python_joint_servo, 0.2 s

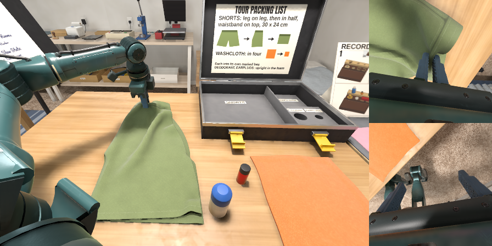R joints 114 76 -86 120 -69 110 -131, 335 -329 966, -1 1 -100, -1 -100 -1, 108. L joints 104 69 -100 90 86 -85 139, 499 443 862, 17 9 -98, 87 45 20, 10. Torso joints 248. Base. Head 30 38. Camera 104 43 1188, 68 39 -62, 50 -87 0
right.servo_j([1.997, 1.327, -1.503, 2.097, -1.213, 1.925, -2.293])
right.gripper.move(0.108)
left.servo_j([1.812, 1.205, -1.747, 1.576, 1.506, -1.492, 2.418])
left.gripper.move(0.010)
torso.move(0.248)
base.move(0.000, 0.000, 0.000)
head.move(0.521, 0.663)

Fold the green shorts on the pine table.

left.servo_j([1.838, 1.257, -1.731, 1.680, 1.454, -1.488, 2.471])
left.gripper.move(0.005)
